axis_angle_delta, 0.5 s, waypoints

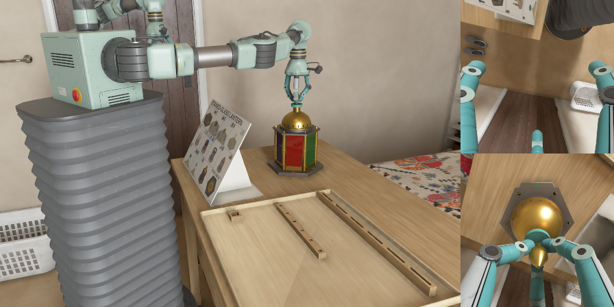R 647 -330 1061, 0 0 -100, -87 50 0, 11, tips 0 -13 145, 12 7 145, -12 7 144. L 410 190 1204, 0 0 -100, -98 -22 0, 142, tips 0 82 147, 71 -41 147, -71 -41 147. Base. Camera -514 -1110 1371, 67 66 -35, 69 -72 -4

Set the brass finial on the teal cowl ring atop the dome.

right position: 0.2 0.0 -0.2; rotation: 0.90 -0.41 0.17 0.1; gripper: 0.0; thumb: 0.0 1.6 -0.9; index: -2.3 -1.4 -1.6; middle: 2.2 -1.2 -1.5
left position: 0.0 0.0 0.0
base: 0.0 0.0 0.0
